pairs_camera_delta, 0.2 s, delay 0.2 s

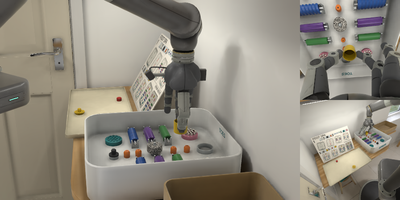R 88 57 1058, -1 93 36, -3 -36 93, 35, tips 0 -32 175, 30 94 177, 0 26 178, -30 97 175. Base. Camera 539, 0 -94 -34

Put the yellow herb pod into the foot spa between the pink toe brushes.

position x=+71 y=+26 z=-2 rotation rx=-0.3 ry=-6.9 rz=-2.7 grip=-15 thumb thumb_x=+0 thumb_y=+8 thumb_z=-2 index index_x=+0 index_y=+0 index_z=+0 middle middle_x=+0 middle_y=-11 middle_z=-4 ring ring_x=+0 ring_y=-1 ring_z=+1 | base forward=+0 left=+0 turn_left=+0.0
